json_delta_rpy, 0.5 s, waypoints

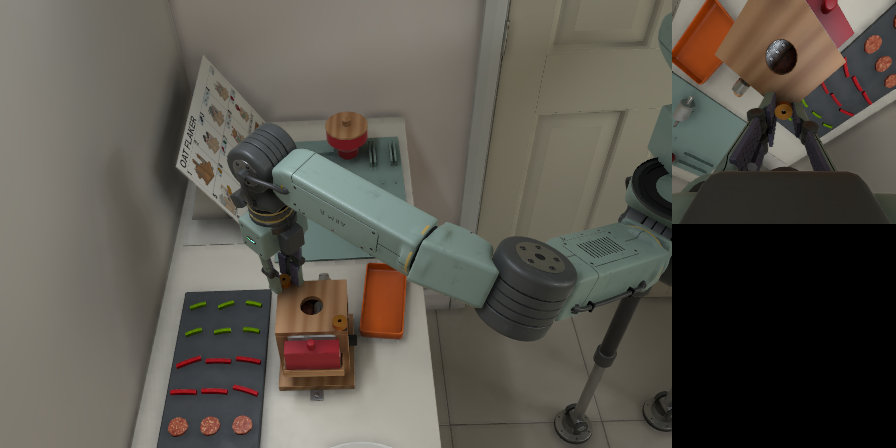R 793 -77 910, 0 0 -100, 82 57 0, 20. Camera 781 599 1728, -8 -68 -73, -98 17 -5

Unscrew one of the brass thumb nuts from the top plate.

{"arm": {"position": {"x": 0.0, "y": 0.7, "z": 3.1}, "rotation": {"roll": 0.1, "pitch": 0.0, "yaw": 71.1}, "grip": 0.00}}
